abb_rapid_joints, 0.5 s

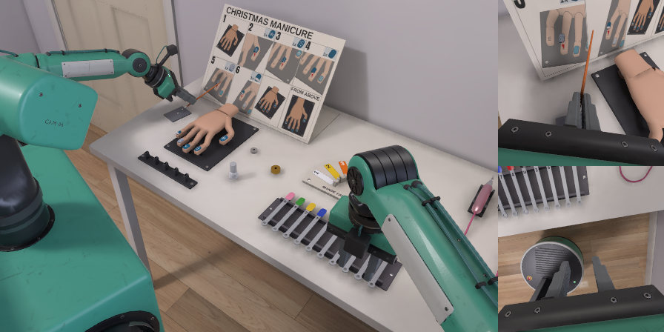R joints 103 52 -87 122 104 -97 54, 469 -214 184, 1 0 -100, 28 -96 0, 36. L joints 67 86 -78 94 103 -36 -21, 618 570 47, 66 -24 -71, -34 -94 1, 4. Torso joints 473. Base. Camera 63 -448 793, 45 59 -67, 79 -61 0
T_ROB_R: MoveAbsJ [103.4,52.4,-87.4,121.8,103.6,-96.5,54.2], vmax, fine, tool0;
T_ROB_R: g_MoveTo 35.7;
T_ROB_L: MoveAbsJ [67.1,86.0,-78.2,93.5,103.0,-35.9,-20.9], vmax, fine, tool0;
T_ROB_L: g_MoveTo 4.0;
Set_torso [473.1];
Set_base [0.0,0.0,0.0];

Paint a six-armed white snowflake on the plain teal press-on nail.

T_ROB_L: MoveAbsJ [66.9,85.6,-78.1,93.3,102.4,-35.5,-20.7], vmax, fine, tool0;
T_ROB_L: g_MoveTo 3.9;
Set_base [-0.1,0.0,0.0];
